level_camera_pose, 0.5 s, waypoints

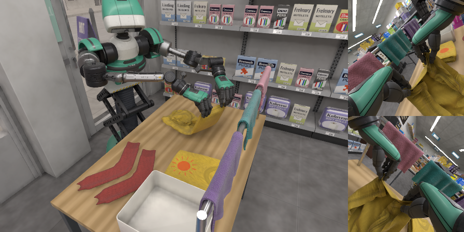R 134 501 791, 31 94 -13, 87 -34 -36, 0, tips 15 39 126, 21 55 126, 3 53 126, -13 47 122, -27 49 109. L 225 501 868, 7 95 -31, -20 32 93, 0, tips 13 -41 125, 21 -52 126, 4 -53 125, -12 -47 122, -28 -49 109. Base. Camera 666, -1 55 84, 100 2 0
R533625448531594487587466464000t500500500i500500500m500500500r500500500l500500500 L556625467507595469480532593000t500500500i500500500m500500500r500500500l500500500 B500500500

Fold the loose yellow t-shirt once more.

R535635444529595486586468461000t502519493i499488496m501496498 L558636464506595470480531593000t503483494i499510496m501505498
